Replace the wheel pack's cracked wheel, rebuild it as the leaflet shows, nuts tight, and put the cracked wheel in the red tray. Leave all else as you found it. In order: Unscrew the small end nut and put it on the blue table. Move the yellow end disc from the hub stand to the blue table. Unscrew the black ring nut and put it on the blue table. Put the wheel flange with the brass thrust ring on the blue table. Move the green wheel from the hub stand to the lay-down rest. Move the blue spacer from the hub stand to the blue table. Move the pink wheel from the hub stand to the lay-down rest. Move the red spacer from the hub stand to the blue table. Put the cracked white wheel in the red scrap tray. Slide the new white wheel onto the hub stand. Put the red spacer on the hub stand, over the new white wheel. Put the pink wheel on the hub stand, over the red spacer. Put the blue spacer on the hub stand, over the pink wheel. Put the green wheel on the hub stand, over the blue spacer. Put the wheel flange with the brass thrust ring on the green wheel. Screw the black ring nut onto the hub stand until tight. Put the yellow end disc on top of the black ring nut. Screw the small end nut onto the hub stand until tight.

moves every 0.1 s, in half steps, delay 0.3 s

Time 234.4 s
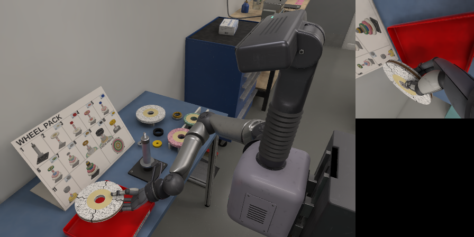C536 R448676381404475489475597497008t514530604i518550605m504551605r490550602e531651448

hold
hold
hold
hold
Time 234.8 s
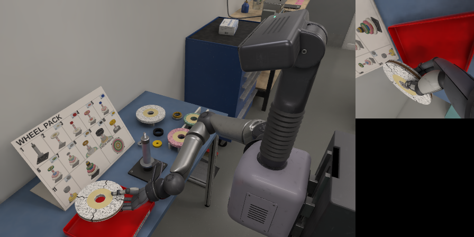C536 R449675382404475489475597497008t514530604i518550605m504551605r490550602e531651448

R502508496501496488500
R499522494503494475500
R497530492506492465500i498484493m499489495r500495498
R497532492506492461500
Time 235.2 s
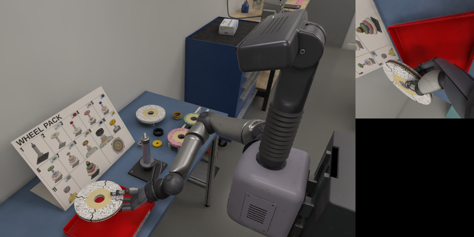C536 R449676381403477489477597497007t514530604i518550605m504551605r490550602e531650448

R497528492505494459500
R500526496507496457500
R500520496507498457500i501482492m502489496
R498518496507498457500
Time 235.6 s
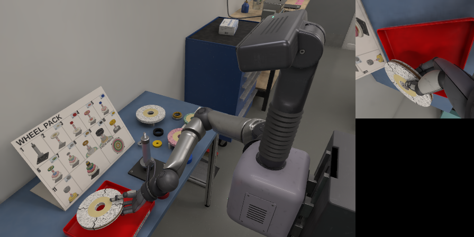C536 R448683380401501484501600500007t514531604i516551605m502550605r490548602e527644447

R498516496507500457500
R496516498507500459500
R496518498507500457500
R496518498505500459500t501527486
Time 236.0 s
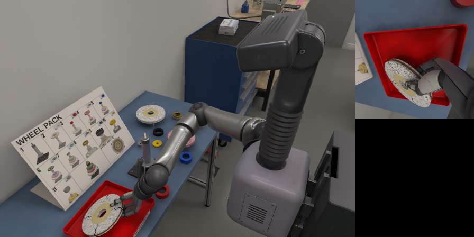C536 R448688380406529483528596505007t514531604i516551604m504550606r490549602e521637443

R498510498503500472500
R500504498t501524487i501479491m500486493r501493497
hold
hold
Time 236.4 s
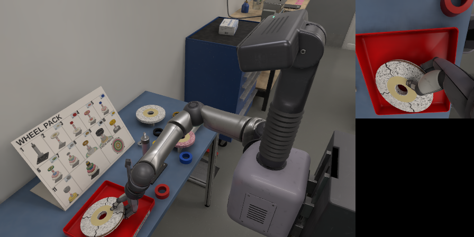C536 R448692380415551485550586509006t513534602i516553605m504552607r489552603e516633439

Rt502523489i504478491
R500502498502500496500t501518492i504481493m501489495r501494498
R504502500502500484500t500506498i502494499m500496499r500498499
R508502499505500471500t500499500i499501500m500501500r500501500
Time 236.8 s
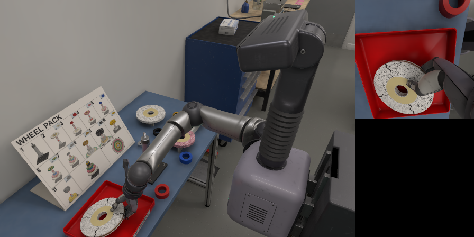C536 R448692380416552485551586509006t512534602i513553605m503551607r489551603e516633438

R512502501506500463500t500498500i497502500m500502500r500501499
R518502500508500461500t500498499i498503499m500504499r500503499
R525500503506500467500t501499499i499503499m500505499r500504500
R530498503503500475500t501493500i500507499m500509498r500508499
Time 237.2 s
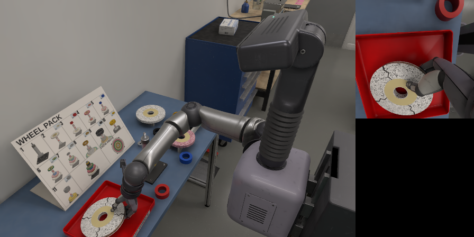C536 R449693380424563486562577511012t512529603i514556606m503553607r489554603e514632436

R533496504t502491502i502507500m501506499r500508499
R531490505t501491502i503506500
R528470503500500502500t500495501e514494521
R525446505501502506500i503500500m500498499r501499500e517480524
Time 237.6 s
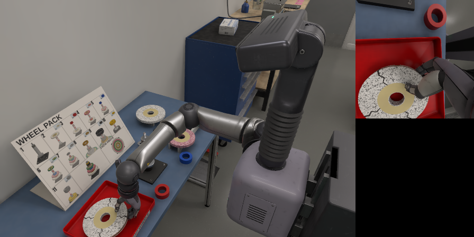C536 R454694381435575488574566513027t512523603i514563605m503561606r489563602e513631434

R530430517499502510500i502496500r500497500
R537430538499506512500i501495500
R547452575501510512500
R554476607501516512500
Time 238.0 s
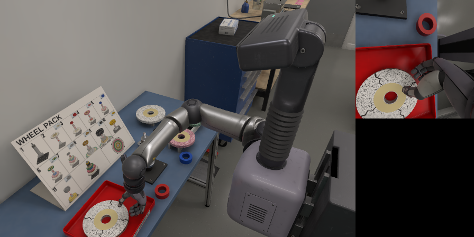C536 R459686383433573489572568512032t513518604i518565605m503561605r490563602e516628439

R561494628503518512500
R563498634503518512500e623504577
R563500634503518512500e634506567
R563500634503520510500e639510555
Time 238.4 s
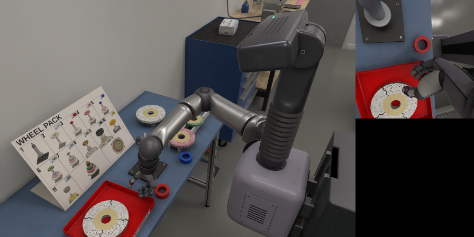C536 R468680400426567495567574507030t513518604i518561605m503561605r489561602e532624453

R563500634503520512500e643510540
R561502634503520512500
R561502634503518512500
R557500634503520512500
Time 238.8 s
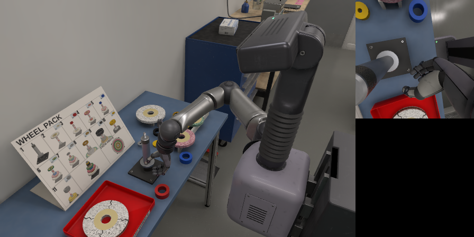C536 R479679425421562505562579500030t513518604i518561605m503561605r489561602e557626464

R552498637504522514500
R542498638506524513500
R528500642506526515500
R514500643506530517500
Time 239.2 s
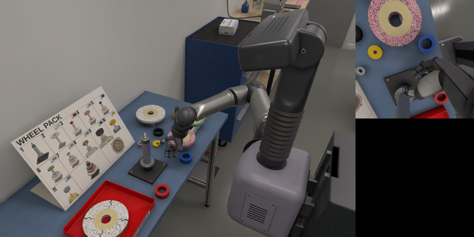C536 R490680451418555516555584494030t513518604i518561605m503561605r489561602e581627465

R500500645506532519500
R488500644506534521500
R482502643506534521500
R477500637504534522500
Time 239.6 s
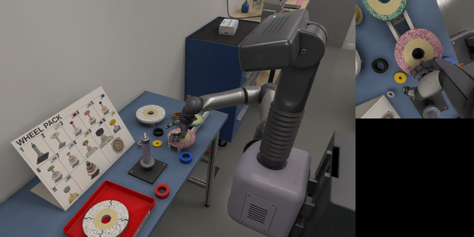C536 R493679478417545532544589488030t513518604i518561605m503561605r489561602e590628463

R479500619504530520500
R482500593504524516500
R488500554
R494498521502506504500
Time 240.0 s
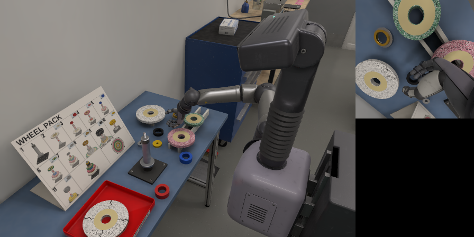C536 R490679504420533550529594483030t513518604i518561605m503561605r489561602e586628464

hold
hold
hold
hold
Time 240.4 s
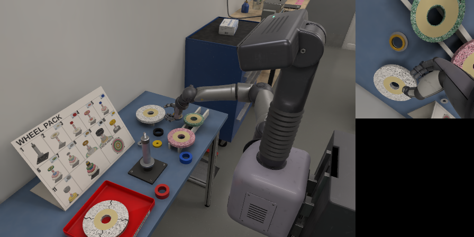C536 R488679511422529555524596483030t513518604i518561605m503561605r489561602e583628464

hold
hold
R498500496
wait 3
R500524498t500502500i500498500m500498500r500498500e496512498
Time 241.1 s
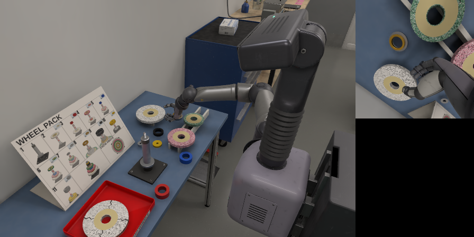C536 R488680511422529555524596483030t513518604i518561605m503561605r489561602e583628464

R498548500t501507499i500496500
R491560505502502504500t500501500i500499500
R479552514505502508500t501511498i500494499m500497499
R466534520508500513500t500498501i500501500m500500501
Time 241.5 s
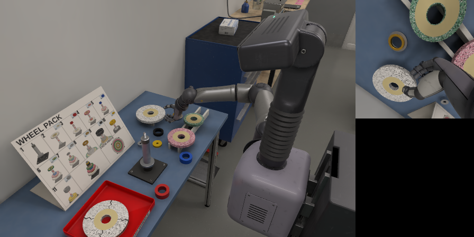C536 R488684511422530555524596483027t513520604i518559605m503559605r489560602e582630464

R459516527512500515500m500501500
R453504531514500517500t499494501
R455502529512500517500
R470500519508500513500
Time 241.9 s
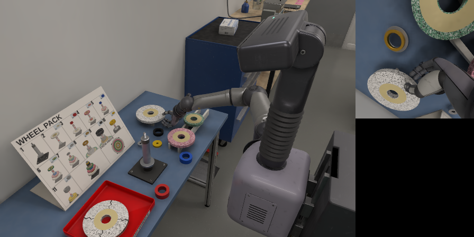C536 R483691515421522557517598487023t513522604i518558605m503559605r489560602e576632465

hold
R498496500502500502500
hold
hold
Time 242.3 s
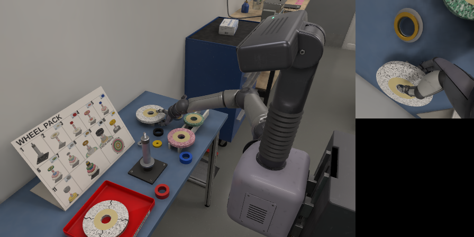C536 R477691519419512558509599492027t513519604i518559605m503559605r489560602e570634465

R500500498t500505500i500497500m500496500r500496500
Ri500496500
Rt500505500m500496500r500496500
R500500498t500504500i500496500m500495500r500496500
Rt500504500i500496500r500496500
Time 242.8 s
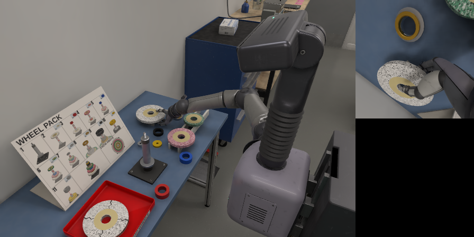C536 R477691519419512558509599493024t513521604i518558605m503558605r489558602e570634465

R500500498t500504500i500496500m500495500r500496500
Rt500504500i500496500m500501500
R500498498502500500500t500504500i500501500m500501500r500501500
R502496498507500509500t500504500
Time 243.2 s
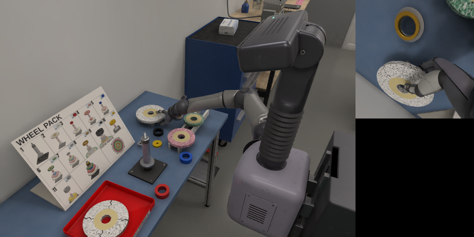C536 R477691519419512558510599493014t513526604i518553605m503553605r489553602e570634465

R502494498514500517500t500504499i500496499m500497500r500499500
R502488498517500524500t501513495i499489497m500494498r501497499
R502480496519500526500t503521490i499483494m500491496r501496499
R502466496519500528500t503523489i499483494m501491496r501496499
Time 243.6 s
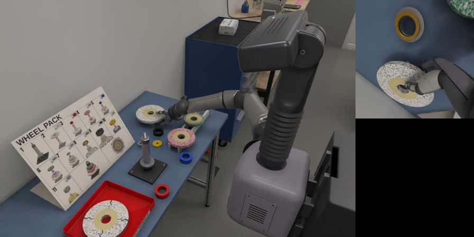C536 R477691519419508558507600495011t513530605i518554605m503554605r489554602e571635465

R501448494521498528500t503523489m501491497r500497499
R499422492516498520500t503524488
R496402484509498511500m500492497
R487400459503494506500
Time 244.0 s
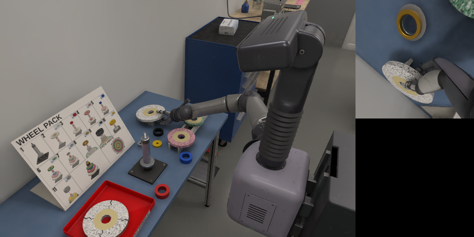C536 R477688519419489558491599506008t513530604i517551605m503552605r490552602e576639464

R480412432500490502500
R474426408500486502500
R471434401502484502500
R468438395502482502500
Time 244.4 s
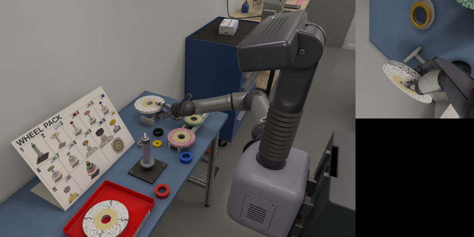C536 R476672515419481555484598511008t513530604i517551605m503551605r490552602e581634464

R470440393502482502500
R470440393500484502500e496496500
R470440393500484502500e488498501
R468442393500484502500
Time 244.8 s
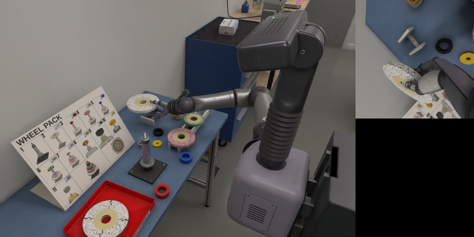C536 R470661497414481547483598510008t513530604i517551605m503551605r490552601e582632464

R468440393500482502500
R468440393500482502500
R468442393500482502500
R468446391500484502500
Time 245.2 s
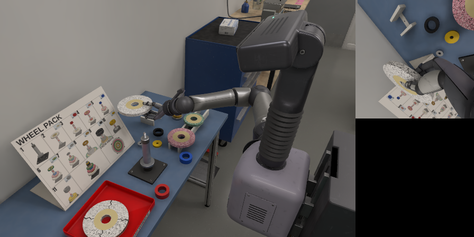C536 R464651477410481538482598508008t513530604i517551605m503551605r490551601e579631465

R467452389500484502500
R467462385500482502500e440496501
R467470385502482502500e437498499
R470478397500484502500e439500495
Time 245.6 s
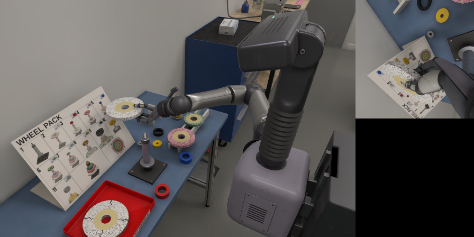C536 R458641458406481528482598506008t513530604i517551605m503551605r490551601e571628465

R476484414500486502500
R486490445
hold
hold
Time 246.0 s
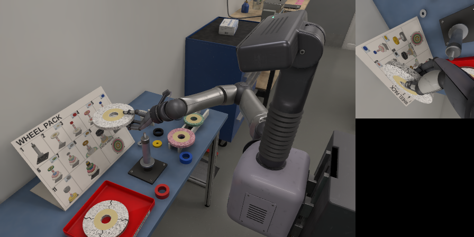C536 R452636438404481518481598504008t513530604i517551605m503551605r490551601e560628464

hold
hold
hold
hold
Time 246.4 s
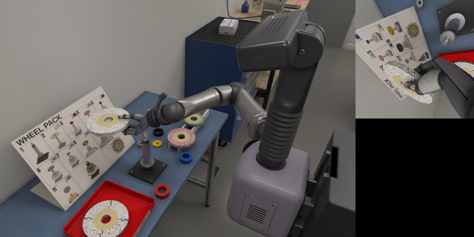C536 R451636433403481516481598503008t513530604i517551605m503551605r490551601e558628464

hold
R502496498
hold
Rm500493498r500499500
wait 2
B496497500
B487490500
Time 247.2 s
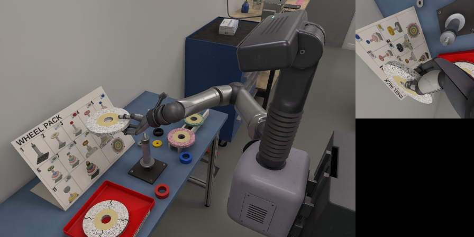C536 R451636433403481516481598503008t513531604i517551605m503552605r489552602e558628464

R506494497 B474482500
B464474500
B459470500
B459470500
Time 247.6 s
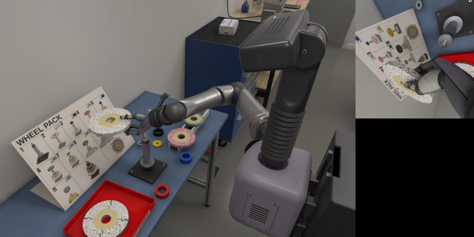C536 R457636434403481516481598503008t512531604i517551605m503552605r489552602e565628465

B465475500
B477483501
B491493500
hold
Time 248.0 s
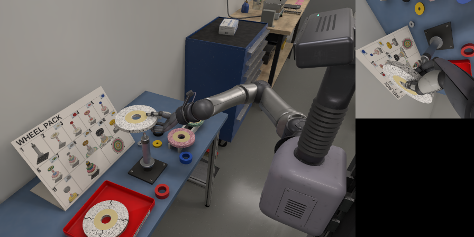C536 R480635437403480516481598503008t512531604i517551605m503552605r489552602e586628468

hold
hold
hold
hold
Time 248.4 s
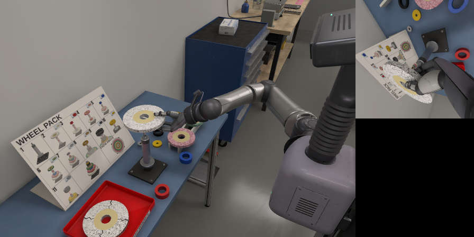C536 R481636437403481516481598503008t512531604i517551605m503552605r489552602e588628468

R502496496
R500496496500500502500
hold
hold
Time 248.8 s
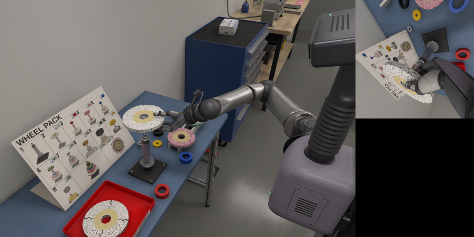C536 R482636438403481516481598503008t512531604i517551605m503552605r489552602e588628468

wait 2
R500524496500500500500
R497550494498500500500
R495572494498500498500
R495572494498498498500
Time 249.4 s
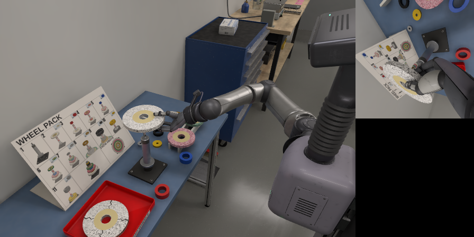C536 R482636438403480516481598503008t512531604i517551605m503552605r489552602e588628468

R499564494
R501548494
R502532496
R502520496
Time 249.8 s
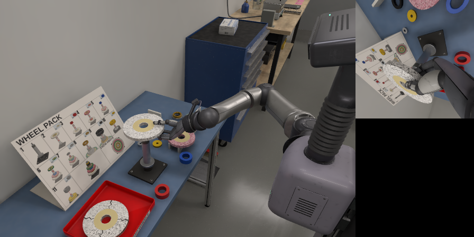C536 R481649437403482516482598502008t512531604i517551605m503552605r489552602e588633468

R502514498
R502512496
R500510498
R500510498
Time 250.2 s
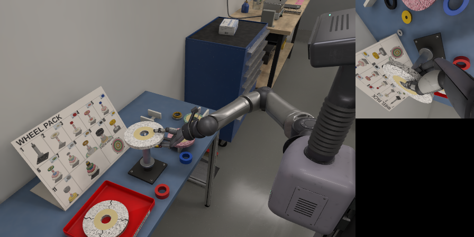C536 R481655437403482515482598502008t512531604i517551605m503552605r489552602e588635468

R500510498
R502510498
R500508496
R500506496
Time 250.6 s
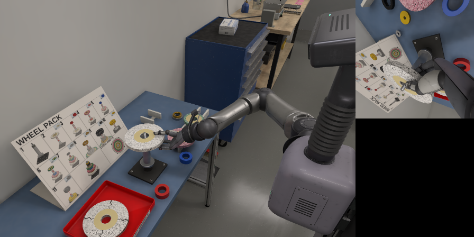C536 R481658437403482515482598502008t513531604i517551605m503551605r489552602e588636468

R500504498
R500500498
hold
hold
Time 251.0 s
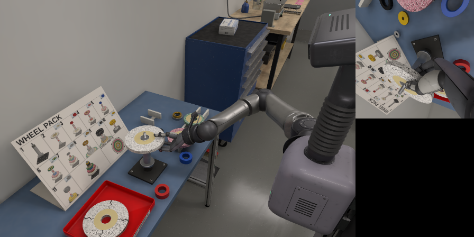C536 R481660437403482515483598502008t512531604i517551605m503552605r489552602e588637468

R500498498t501513495i500492497m501496498r500499500
R500500498t499500500i500499500m500499500r500499500
R500502498t500499500i500502500m500502500r500502500
R500504496t500498499i500503500m499503500r500503500
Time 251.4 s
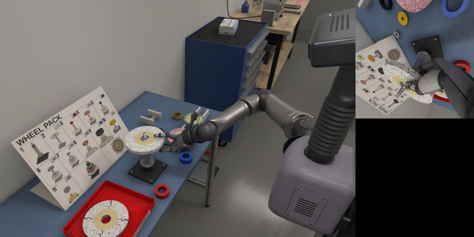C536 R481660437403482515482598502008t512530604i517551605m503552605r489552602e588637468

R500510496t501497499i500504500m500504500r500505500
R500518498500500498500t501491500i500507500m500507500r500508500
R500532498499500490500i500507500m501507500
R500544498498500484500t500494501i500506500m501506500r500504500
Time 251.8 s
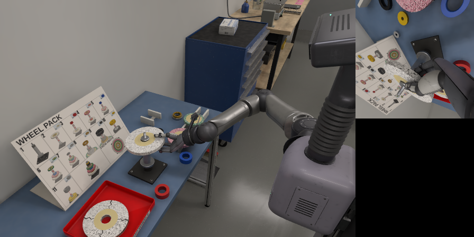C536 R481661437403482515482598502014t512527604i517554605m503555605r489555602e588638467

R500552498498500478500i501504500m501503500
R502556498497502476500e485508496
R502556498497500474500i501500500e483510494
R502558498497500474500i500498500m500499500
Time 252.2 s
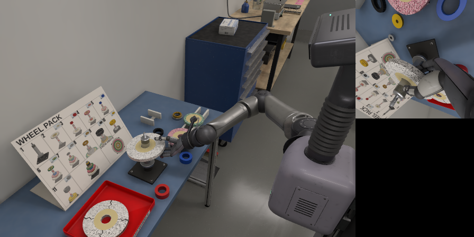C536 R481669437402490515490600501031t513519605i517563605m504563605r489562602e586639467

R502552498497500474500i500497500m500497500r500498500
R502548498497500474500i500496500
R500538498496500478500i500496499m500497499r501497500
R500528496496500484500i499496499m500497499
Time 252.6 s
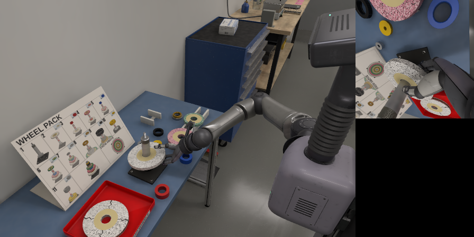C536 R481680437401506516506600499032t513519605i518563606m504564606r489563602e583640466

R500514496r501497499
R502506498r500499499
Rm500499501r499499500
hold
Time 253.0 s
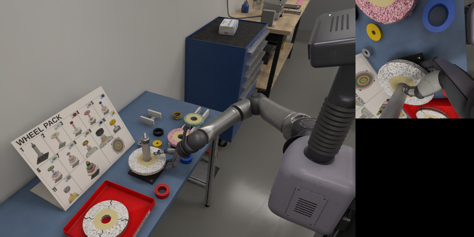C536 R481686437403517515517599497028t513519605i517559605m504560605r490560602e580640465

Ri501500501
hold
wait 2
R500500498
hold
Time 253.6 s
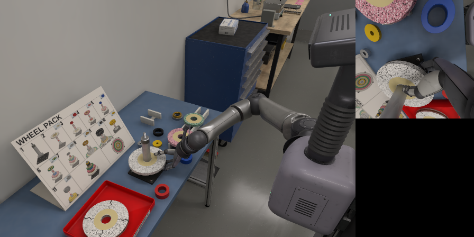C536 R481687437403517516517598497027t513519605i518559606m504559606r489559602e581640465

hold
R523498493
R549498488
R573498486
R577498483504498498500
R562498477515488490500
R539496469530478481500
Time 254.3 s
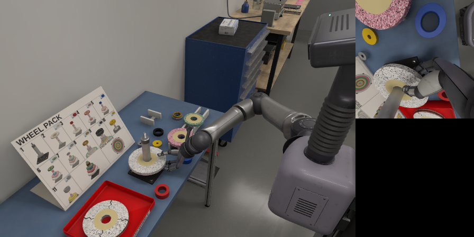C536 R488687436403518516517598497027t513519605i518559606m504559606r489559602e586640467

R514496464541470473500
R498496462545466469500e445482490
R490496461547464469500e436484485
R488496461547464469500
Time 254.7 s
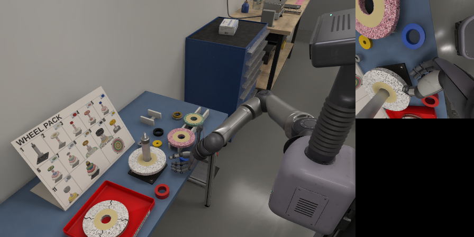C536 R497687431404525508526595514027t513519605i518559606m504559606r489559602e587637467

R488496461547464469500
R488494461547464469500
R488494461547464469500
R486494461547464471500
